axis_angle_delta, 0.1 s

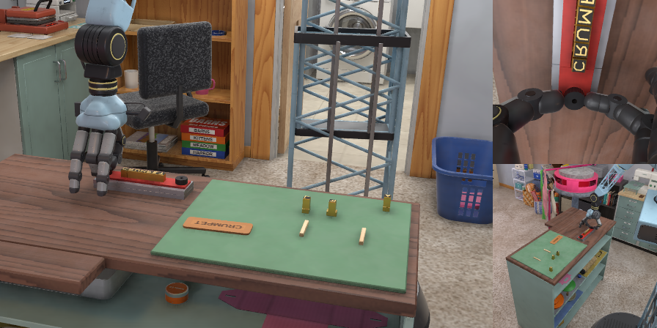R 534 -556 831, 3 0 -100, 99 -12 3, 22, tips 0 -25 158, 30 95 176, 0 21 160, -30 96 176. Camera 1850 -148 1359, -93 -7 -35, -9 100 3

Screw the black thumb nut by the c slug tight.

position: 0.0 0.0 0.1; rotation: -0.14 -0.06 -0.99 0.2; gripper: 2.6; thumb: 0.0 -0.3 0.0; index: 0.0 0.0 0.0; middle: 0.0 0.2 0.0; ring: 0.0 0.0 0.0
